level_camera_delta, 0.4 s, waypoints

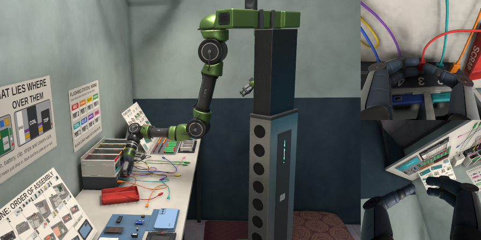R 404 404 2429, -73 68 9, -36 -26 -89, 19, tips 0 -19 130, 12 17 131, -12 18 130. L -299 698 1766, -21 97 -8, -11 -10 -99, 6, tips 0 12 129, 12 -12 131, -12 -12 131. Base. Camera 735, -1 23 97, 100 3 0

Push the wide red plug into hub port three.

R499500500500500500499t500500500i500500500m500500499 L487499501500501501494t500483488i500512493m500513492 B500500500
